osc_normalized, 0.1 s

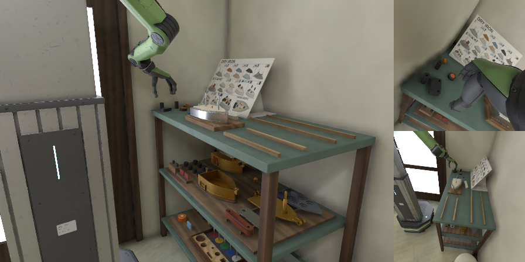R 308 -538 900, -1 -12 -99, -5 -99 12, 69, tips 15 5 124, 21 89 126, 4 89 125, -12 90 122. Base. Camera -863 36 1050, 81 -53 -26, -55 -83 -1

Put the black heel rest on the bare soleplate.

[0.051, -0.047, -0.070, 0.022, -0.004, 0.111, -0.43, 0.000, 0.000, 0.000, 0.000, 0.000, 0.000, 0.000, 0.000, 0.000, 0.000, 0.000, 0.000, 0.000, 0.000, 0.000]
